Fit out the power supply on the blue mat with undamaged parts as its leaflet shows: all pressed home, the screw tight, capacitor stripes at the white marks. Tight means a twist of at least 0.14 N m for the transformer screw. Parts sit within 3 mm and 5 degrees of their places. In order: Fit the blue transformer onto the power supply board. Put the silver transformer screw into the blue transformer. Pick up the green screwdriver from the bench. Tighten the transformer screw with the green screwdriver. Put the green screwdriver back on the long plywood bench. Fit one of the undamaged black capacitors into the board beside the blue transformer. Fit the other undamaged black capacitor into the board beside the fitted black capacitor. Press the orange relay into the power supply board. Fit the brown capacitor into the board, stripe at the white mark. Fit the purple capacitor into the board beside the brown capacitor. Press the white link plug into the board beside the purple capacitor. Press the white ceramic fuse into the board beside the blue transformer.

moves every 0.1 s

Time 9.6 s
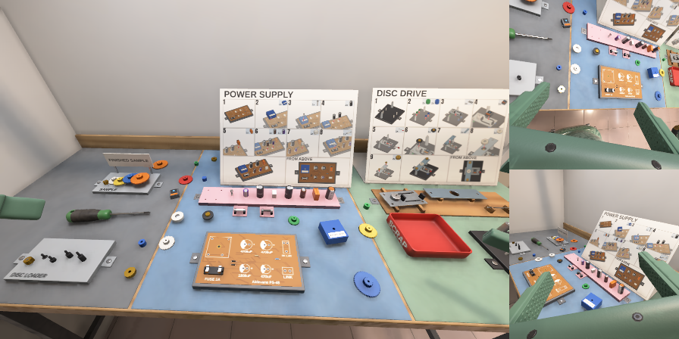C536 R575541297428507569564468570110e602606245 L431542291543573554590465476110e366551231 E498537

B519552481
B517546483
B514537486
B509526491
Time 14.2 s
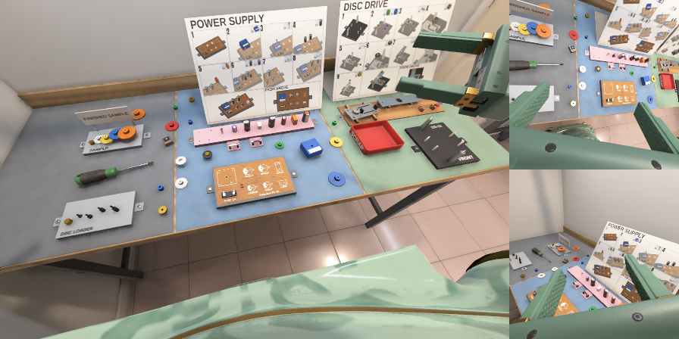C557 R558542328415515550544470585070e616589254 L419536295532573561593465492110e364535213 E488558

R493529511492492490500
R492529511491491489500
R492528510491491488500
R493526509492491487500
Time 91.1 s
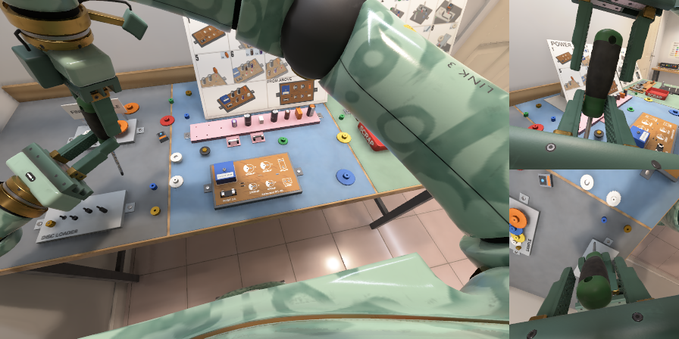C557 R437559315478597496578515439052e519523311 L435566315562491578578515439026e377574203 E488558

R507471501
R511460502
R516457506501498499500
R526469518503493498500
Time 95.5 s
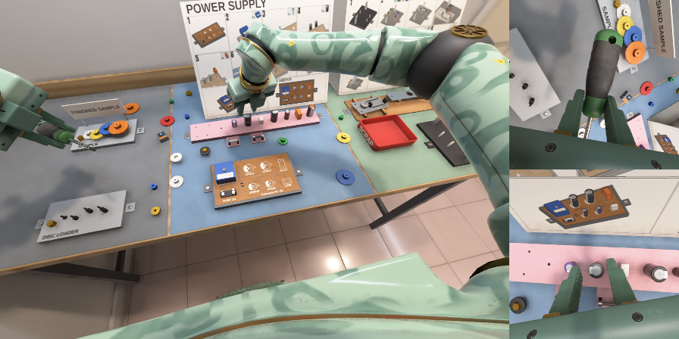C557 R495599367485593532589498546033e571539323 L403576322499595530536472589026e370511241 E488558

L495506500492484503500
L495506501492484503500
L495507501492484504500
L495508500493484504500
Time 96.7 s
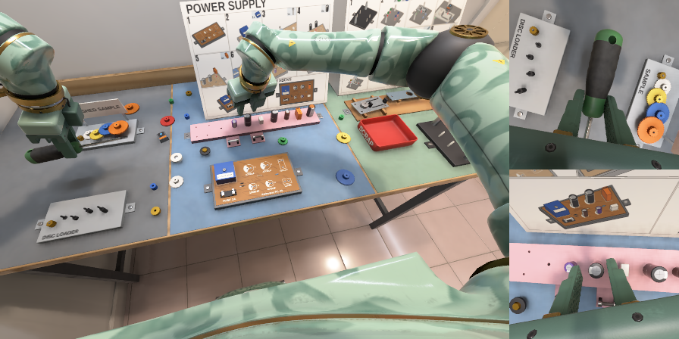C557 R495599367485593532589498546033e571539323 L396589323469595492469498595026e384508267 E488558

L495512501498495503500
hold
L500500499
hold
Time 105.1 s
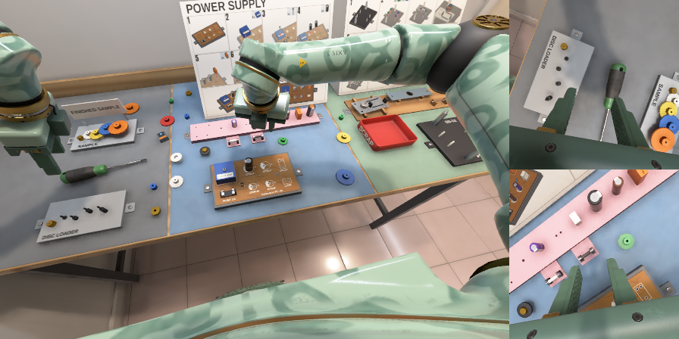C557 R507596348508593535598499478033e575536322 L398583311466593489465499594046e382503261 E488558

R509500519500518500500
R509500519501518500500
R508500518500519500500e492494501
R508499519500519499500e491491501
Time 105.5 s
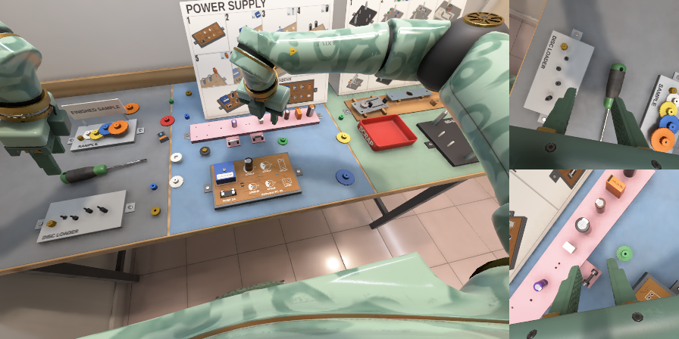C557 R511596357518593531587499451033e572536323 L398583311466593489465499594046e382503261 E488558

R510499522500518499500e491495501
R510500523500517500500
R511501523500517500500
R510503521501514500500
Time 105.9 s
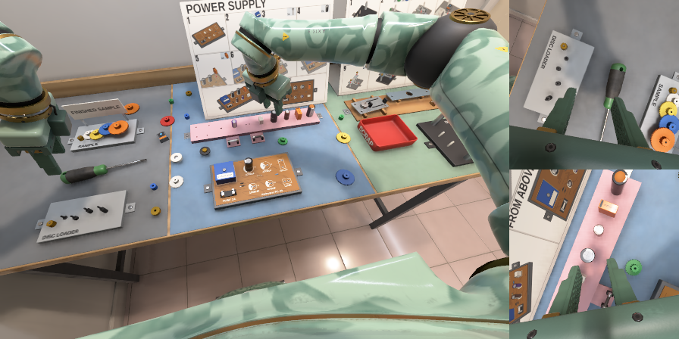C557 R516597367526593525572499430033e568535323 L398583311466593489465499594046e382503261 E488558

R508507517501509500500
R505507511500504500500
hold
R500500500501500500500
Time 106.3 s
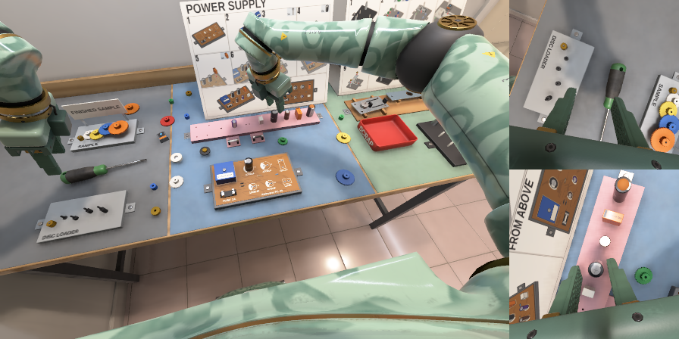C557 R517599371527593524567499426033e566537323 L398583311466593489465499594046e382503261 E488558

hold
hold
R501507499500500500497
R501513499
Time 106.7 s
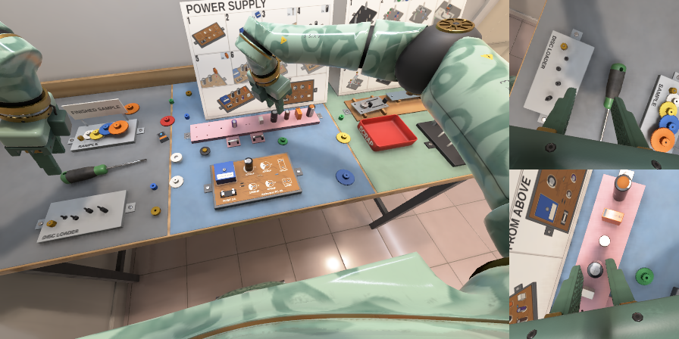C557 R518601371527593524567499426030e566538324 L398583312466593489465499594046e382503261 E488558

R500515500
R500515500
R500513499
R500509500
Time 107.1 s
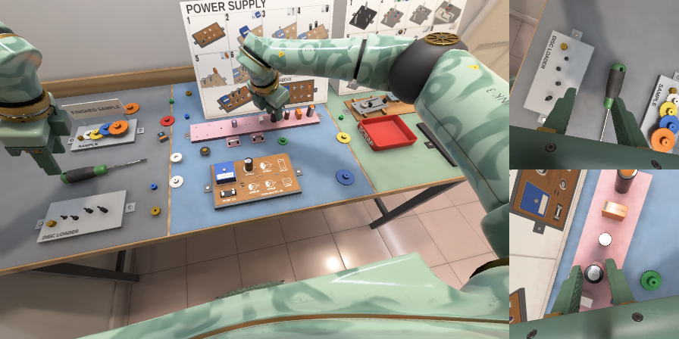C557 R517607371527593524567499426030e565542323 L398583311466593489465499594046e382503261 E488558

hold
R501501499
R500499499500501500470
hold
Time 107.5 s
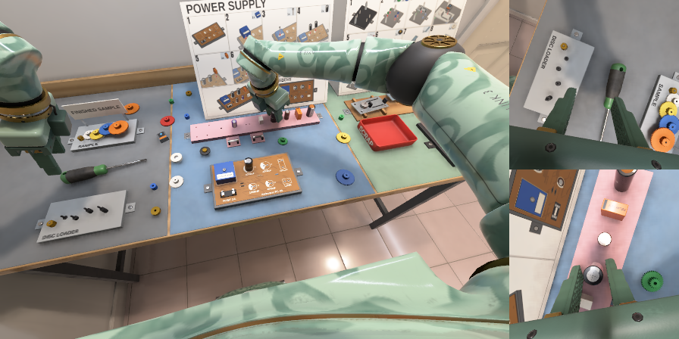C557 R517608371528593524567499426021e565542323 L398583312466593489465499594046e382503261 E488558

R500499500
hold
R501498499
R500489499
R500480499500499500500
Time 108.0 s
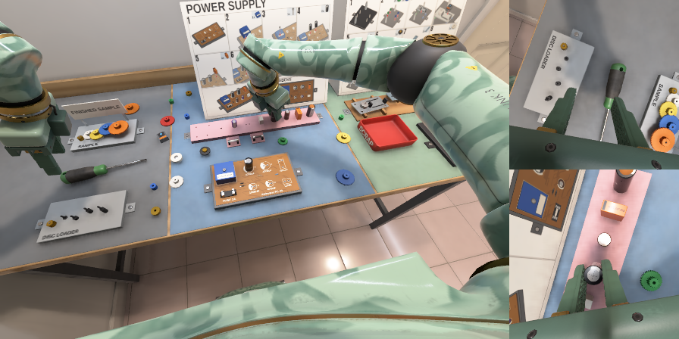C557 R517606371528593524567499426020e565541323 L398583311466593489465499594046e382503261 E488558

R499476496500495500500
R499476493500491500500
R499481491500486500500
R499487490500483500500
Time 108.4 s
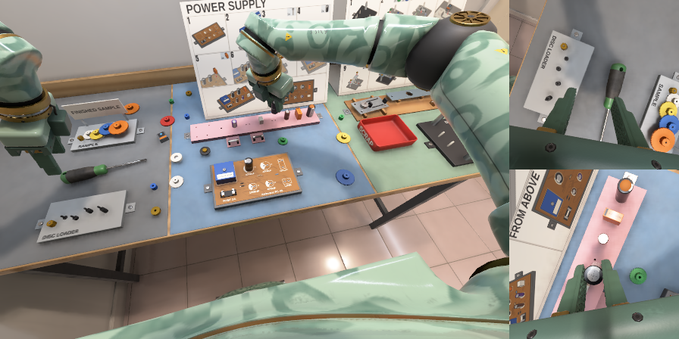C557 R517597369524593527576499435020e569535323 L398583312466593489465499594046e382503261 E488558

R498491490500482501500
R498493489500482501500
R498494489500482500500
R498496489500482500500
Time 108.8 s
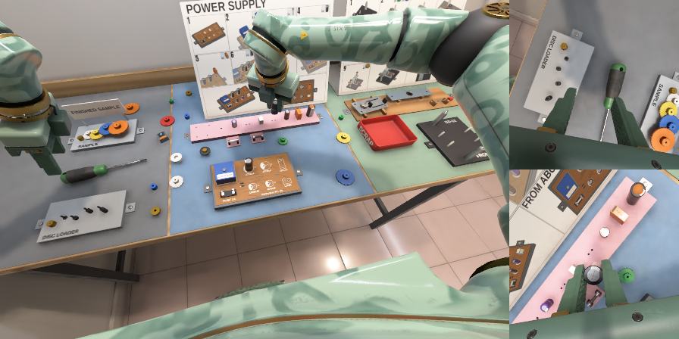C557 R516594364515593533591500459020e576533322 L398583311466593489465499594046e382503261 E488558

R498497490500483500500
R498498490500483500500
R498499490500482501500
R499499490500482501500
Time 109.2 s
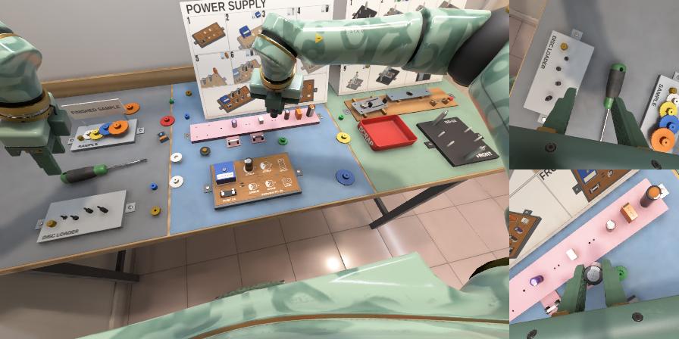C557 R515593360506593535599500484020e582533321 L398583311466593489465499594046e383503261 E488558

R499499490500482500500
R498499490500482500500
R498499491500482500500
R499499491500482500500
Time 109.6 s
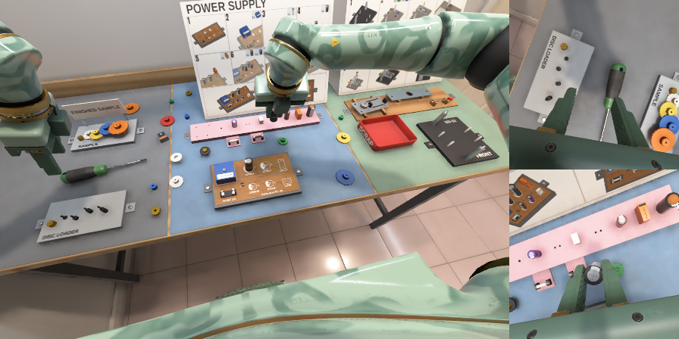C557 R514593356496593535599499512020e587533319 L398583311466593489465499594046e382503261 E488558

R499500491500482501500
R498500490500482501500
R498499491500482500500
R498499491499482500500
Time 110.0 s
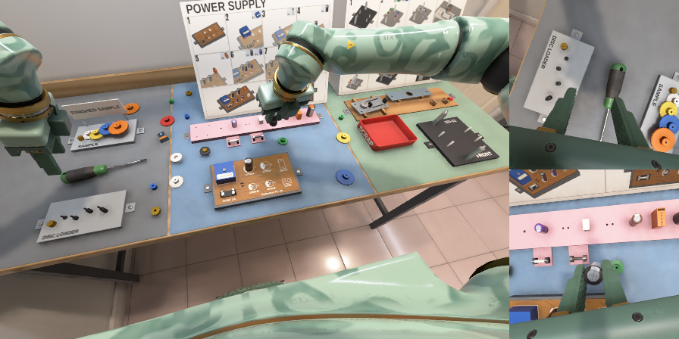C557 R513593351486593533592500539020e591533317 L398583311466593489465499594046e382503261 E488558

R499499491500483500500
R499499491500482500500
R499499491500482500500
R498499491500482500500
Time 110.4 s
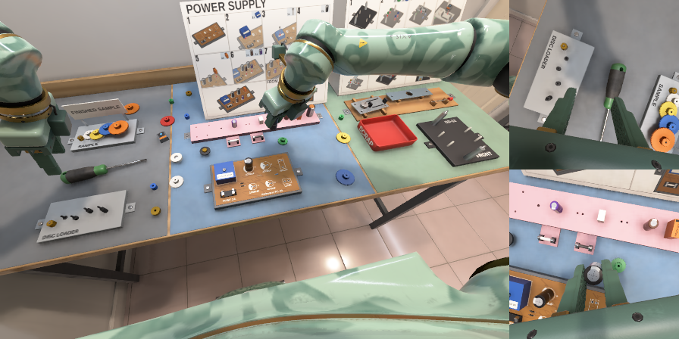C557 R513593348478594527578500563020e595534316 L398583312466593489465499594046e382503261 E488558

R498500491500482500500
R498500491500482500500
R499499491500483500500
R499499491500483501500
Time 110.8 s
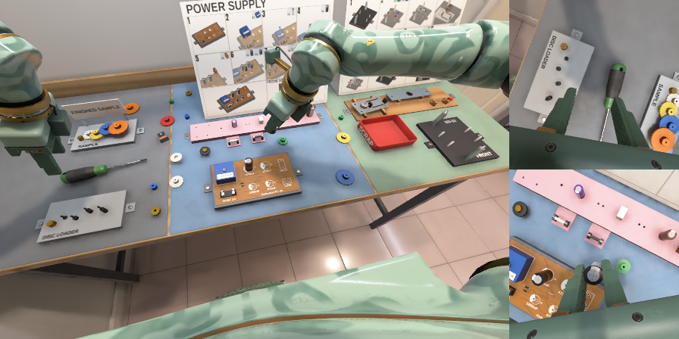C557 R512593344472594520558500581020e597534314 L398583311466593489465499594046e382503261 E488558

R498499491499482500500
R498500491499482500500
R498500491500482500500
R499499491500482500500
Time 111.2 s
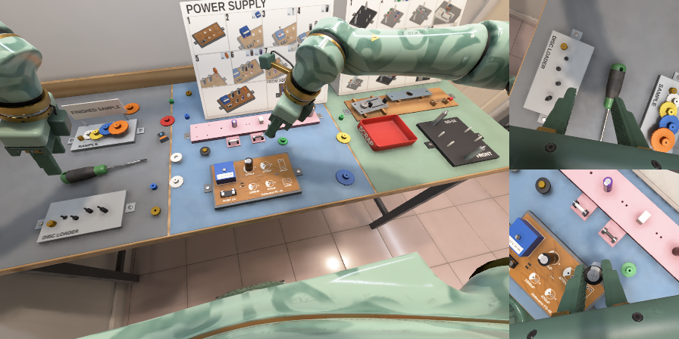C557 R511593340468594511534500594020e599534314 L398583311466593489465499594046e382503261 E488558

R499499491500482500500
R498499490500482500500
R498500490500482500500e498495501
R498500490500482500500
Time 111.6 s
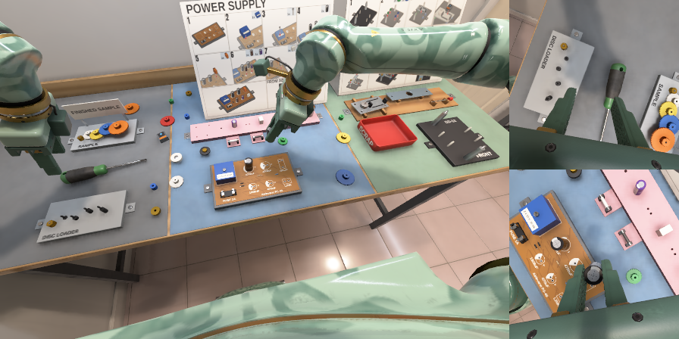C557 R510593336466594502507501600020e598533314 L398583312466593489465499594046e382503261 E488558

R498499490500482500500
R498500490500482500500
R498502490500482500500
R498503490500482500500
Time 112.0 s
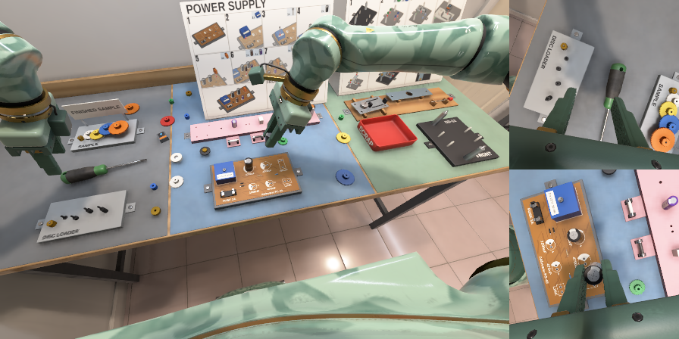C557 R510594332467594492479501598020e597532315 L398583312466593489465499594046e382503261 E488558

R498504490501482500500
R498505490501482500500
R498508491500482500500
R499510492500483500500
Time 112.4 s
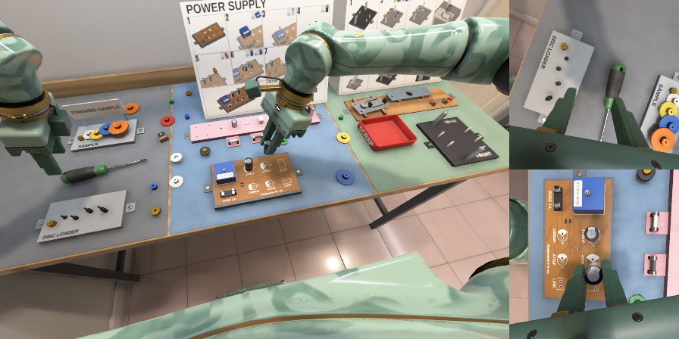C557 R509596328471594484453501588020e594533316 L398583312466593489465499594046e382503261 E488558

R499511494500484500500
R499511496500485500500
R499513497500488500500
R500514499501493500500
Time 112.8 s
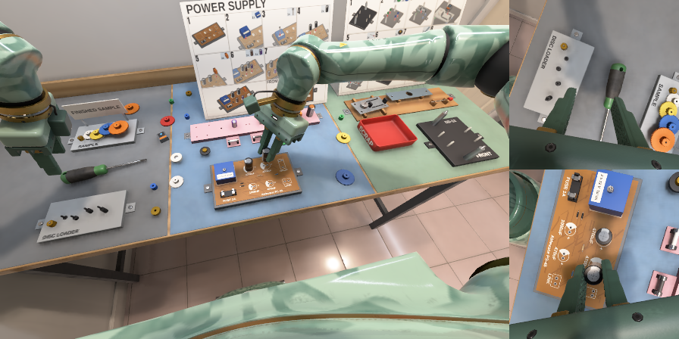C557 R508602326475594477435501576020e590535318 L398583312466593489465499594046e383503261 E488558

R501509499
R501502500500500500500
hold
hold
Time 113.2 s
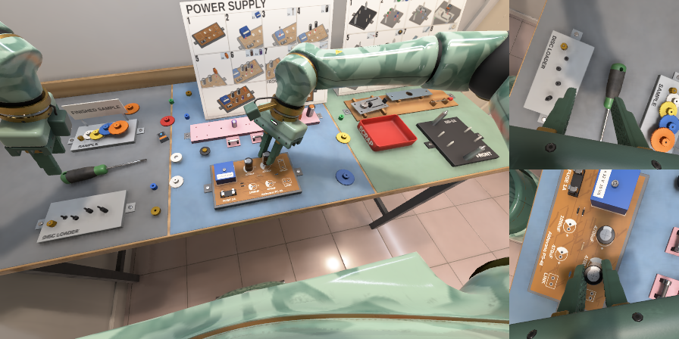C557 R508604326476594477433501574020e590536318 L398583312466593489465499594046e382503261 E488558

hold
R499501498
R499503498
R499505498
R500505499
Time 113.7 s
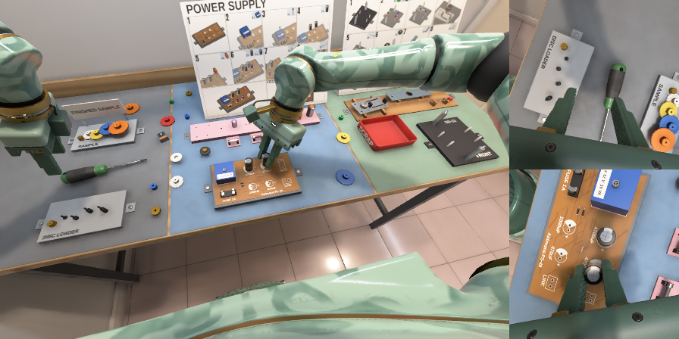C557 R508605326476594477433501574020e589537318 L398583312466593489465499594046e382503261 E488558

R502503500
R503503500
R501503499
R498504499
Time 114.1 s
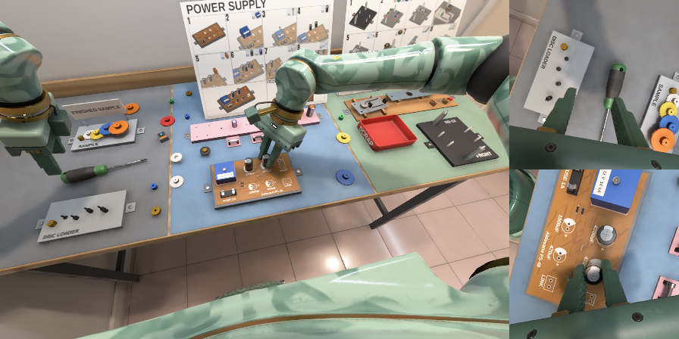C557 R508606326475594477433500574020e590538318 L398583312466593489465499594046e382503261 E488558

R497505499
R497505498
R498506499
R500507499
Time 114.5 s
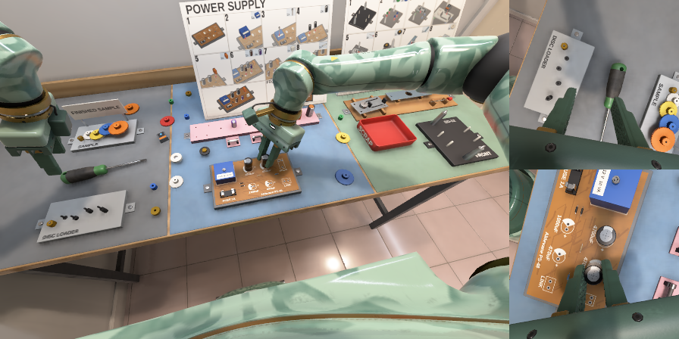C557 R508607326476594477433501574020e589538319 L398583312466593489465499594046e382503261 E488558

R500508499
R500508499
R500509499
R500510499
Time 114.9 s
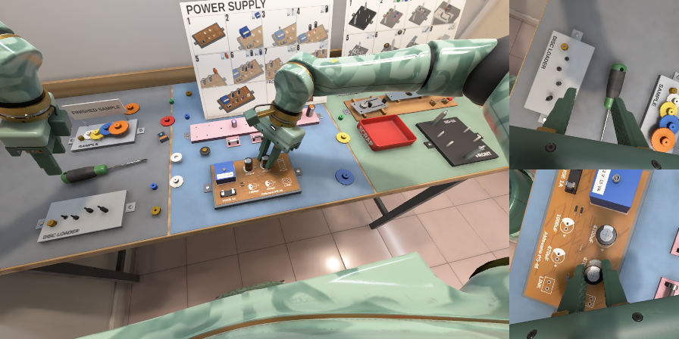C557 R508608326475594477433500574020e589538319 L398583312466593489465498594046e382503262 E488558

R500512499
R500513499
R500500500
hold
hold
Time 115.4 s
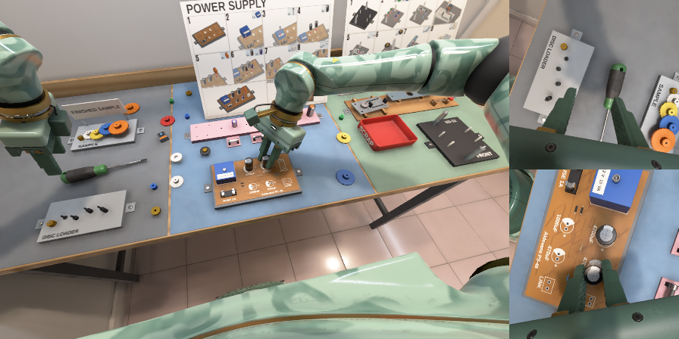C557 R508608325476594477433501574020e589538318 L398583311466593489465499594046e383503261 E488558

hold
hold
hold
R500500499
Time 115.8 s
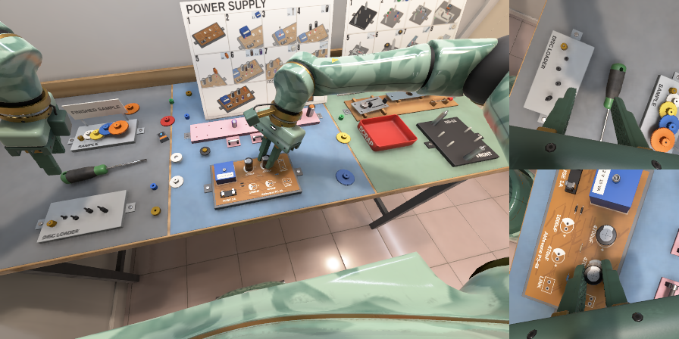C557 R508608326476594477433501574020e589538318 L398583312466593489465499594046e382503261 E488558

R500499499
hold
hold
R500499499500500500510
R500499499500500500509
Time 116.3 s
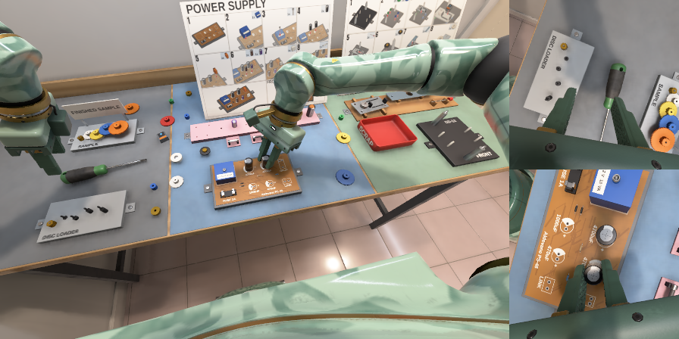C557 R508608325476594477433501574029e589538318 L398583311466593489465499594046e382503261 E488558

hold
R500499500
R500492500
R501479500
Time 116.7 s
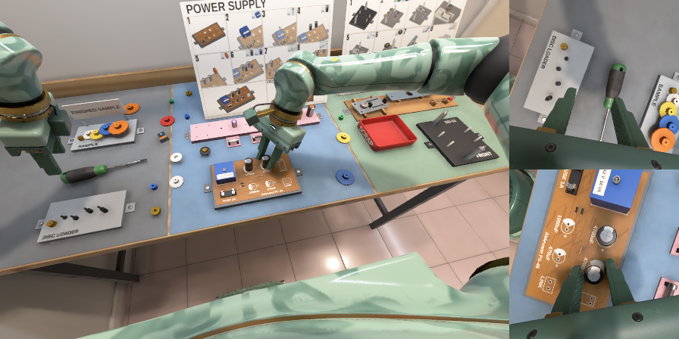C557 R508606325476594477433501574029e589537318 L398583311466593489465499594046e382503261 E488558

R503473504500504500495
R506478510500511500500
R508487514500516500500
R510493517500518500500
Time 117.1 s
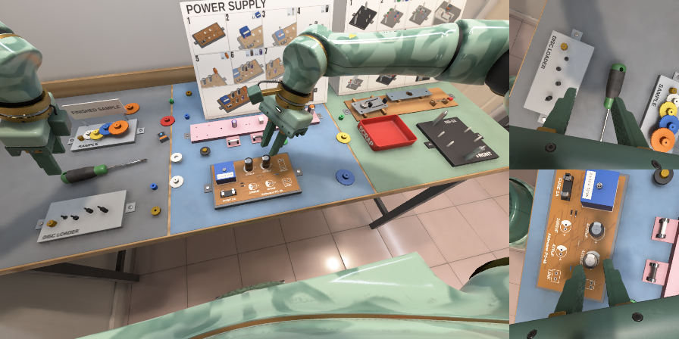C557 R510597330473594481445500583024e593533316 L398583312466593489465499594046e382503261 E488558

R510496517500518500500
R509498515500518500500
R509499515500518500500
R508499514500518500500
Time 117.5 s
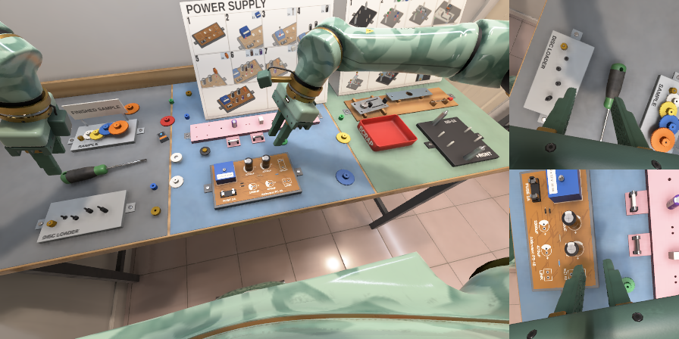C557 R514596337468594490469500595024e598534314 L398583312466593489465499594046e382503261 E488558

R508499514500518500500
R508500513500518500500
R508500513500518500500
R508500513501518500500
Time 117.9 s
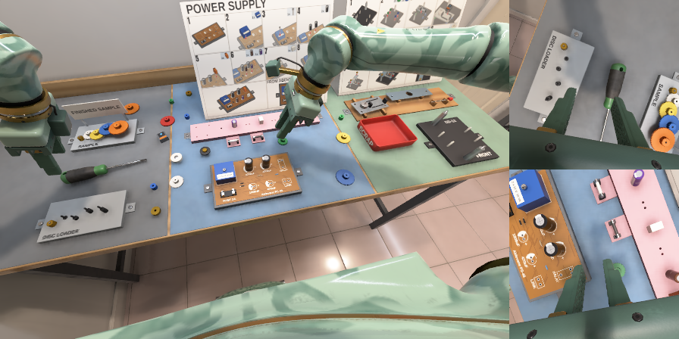C557 R518596343467594499497500600024e601534312 L398583312466593489465499594046e382503261 E488558

R507500512501517500500
R507500512500517500500
R507499513500518500500
R507499513500518500500
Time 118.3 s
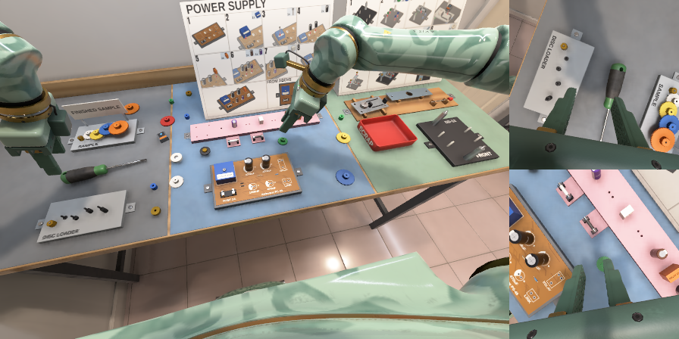C557 R521596349467594508524500597024e603535311 L398583312466593489465499594046e382503261 E488558

R507500512500518500500
R508500512501518499500
R508499512501518499500
R507499512500518500500
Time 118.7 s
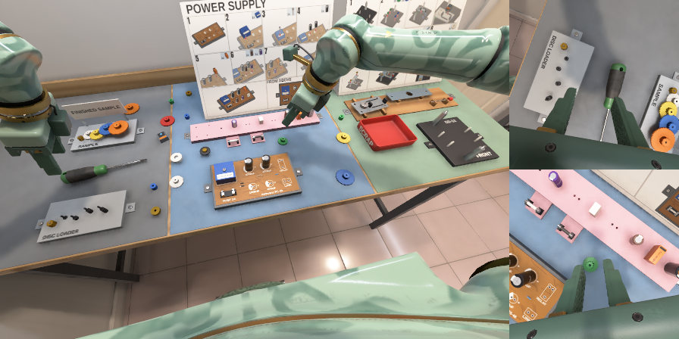C557 R524596354471594517549499587024e604535311 L398583312466593489465499594046e382503261 E488558

R507500513500518500500
R508500513500518500500
R508500513500518500500e498496501
R508500513500518500500
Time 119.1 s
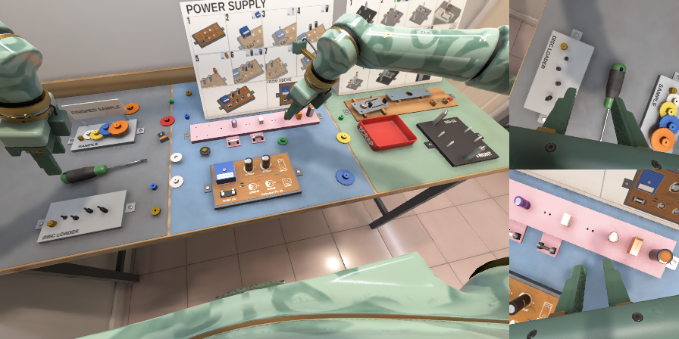C557 R528596360477594524572499570024e603535311 L398583312466593489465499594046e382503261 E488558

R508499514501518499500
R508500514501518499500
R509500515500518500500
R509500516500517500500
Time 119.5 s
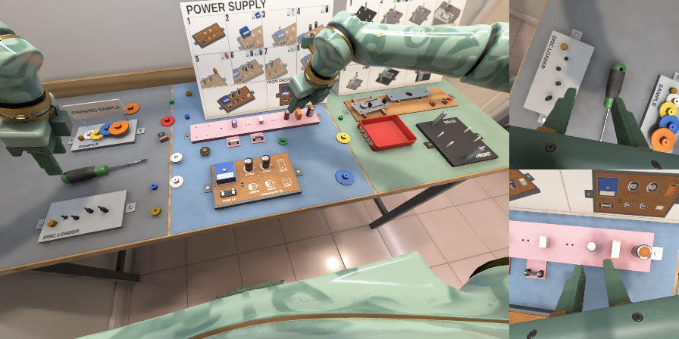C557 R531597367485594530588499548024e601535312 L398583312466593489465499594046e383503261 E488558

R509502516500517499500
R509505516500517499500
R508509513500513500500
R505513508501508500500
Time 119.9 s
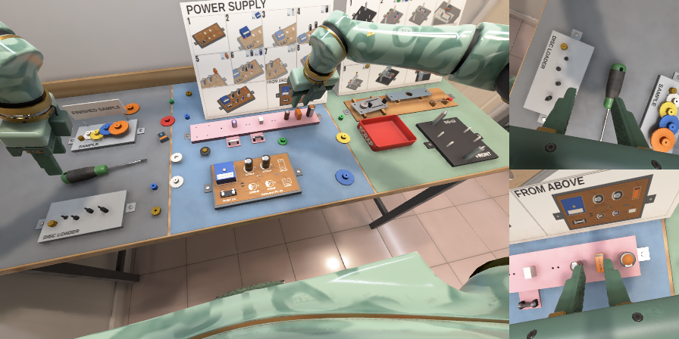C557 R535599374493594533597498526024e598536314 L398583312466593489465499594046e383503261 E488558

R503512504501504500500
hold
hold
R500499499500500500500
